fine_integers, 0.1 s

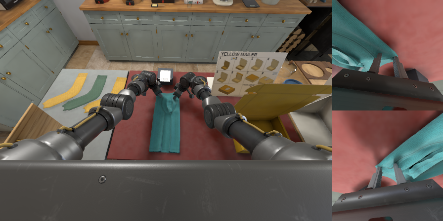R 659 -71 19, 16 27 -95, -86 52 0, 33. L 676 49 19, 15 -28 -95, 88 48 0, 33. Base. Head 0 60. Camera 116 0 745, 50 0 -87, 0 -100 0
65864,-7084,1880,-14058,24887,2278,3271,67593,4863,1894,14526,24598,-2390,3291,0,0,0,0,10478

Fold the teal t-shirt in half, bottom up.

65879,-6984,1462,-14053,24903,2279,3273,67611,4763,1575,14542,24612,-2421,3292,0,0,2,15,10475
